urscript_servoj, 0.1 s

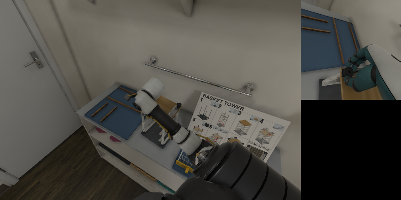R joints 8 32 117 16 -90 32, 456 -383 254, 1 1 -100, 93 -37 0, 18, tips 13 31 124, 23 65 125, 6 63 125, -10 41 57, -21 40 52. Torso joints 459. Base. Head -43 43. Camera 50 -62 786, 53 -50 -68, -68 -73 0
servoj([0.1462, 0.5519, 2.0388, 0.2735, -1.5639, 0.5615])
rq_move(208)
set_thumb([0.013, 0.031, 0.124])
set_index([0.023, 0.065, 0.125])
set_middle([0.006, 0.063, 0.125])
set_ring([-0.010, 0.041, 0.057])
set_little([-0.021, 0.040, 0.052])
set_torso([0.459])
set_base([0.000, 0.000, 0.0000])
set_head([-0.7510, 0.7500])

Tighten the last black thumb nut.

servoj([0.1468, 0.5651, 2.0373, 0.2979, -1.5581, 0.5352])
rq_move(204)
set_thumb([0.014, 0.030, 0.124])
set_index([0.023, 0.068, 0.125])
set_middle([0.006, 0.066, 0.125])
set_ring([-0.010, 0.041, 0.058])
set_little([-0.021, 0.040, 0.053])
set_base([0.000, 0.000, -0.0001])
set_head([-0.7492, 0.7476])
